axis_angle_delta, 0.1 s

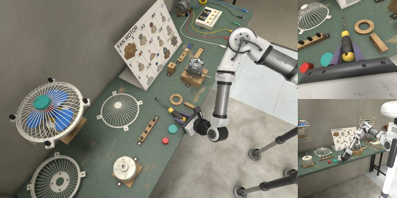R 698 200 18, 81 -18 -55, -23 -97 -1, 33. Base. Camera 563 596 913, 31 -39 -87, -84 -53 -6

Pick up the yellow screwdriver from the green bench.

position: 0.0 0.0 0.0; gripper: 0.0
base: 0.0 0.0 0.0
